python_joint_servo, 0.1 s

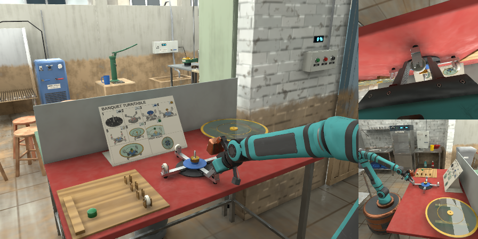R joints -9 -24 139 6 21 -8, 530 79 50, 68 14 -72, -21 98 0, 47. Camera -443 540 626, 91 -29 -30, -31 -95 -3
arm.servo_j([-0.149, -0.410, 2.420, 0.111, 0.364, -0.146])
arm.gripper.move(0.047)

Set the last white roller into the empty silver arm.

arm.servo_j([-0.149, -0.413, 2.413, 0.108, 0.374, -0.145])
